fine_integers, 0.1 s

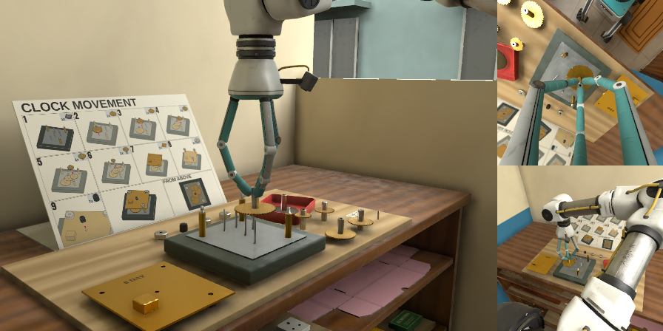R 510 23 137, 0 0 -100, -8 100 0, 7, tips 0 -10 199, 9 6 199, -8 5 200. Base. Camera 31 577 320, 65 -73 -20, -75 -67 0
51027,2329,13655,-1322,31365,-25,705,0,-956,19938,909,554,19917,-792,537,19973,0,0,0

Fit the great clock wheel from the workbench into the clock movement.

51042,2313,12860,-1367,31361,41,0,0,-230,19713,141,51,19582,46,-106,19627,9,-15,3
